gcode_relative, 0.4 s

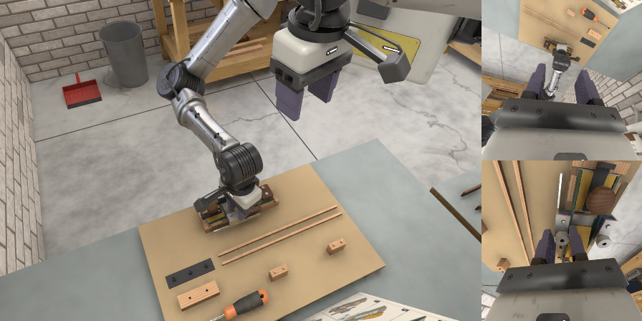R 414 -121 83, 1 0 -100, -29 -96 0, 27. L 439 -1 502, 0 0 -100, 93 -36 0, 52. Base. Camera 807 115 808, -56 -33 -76, -52 86 0

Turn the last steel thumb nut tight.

T1 G91 G1 X0.3 Y-0.6 Z-0.1 A0.1 B0.2 C51.3 S26.7
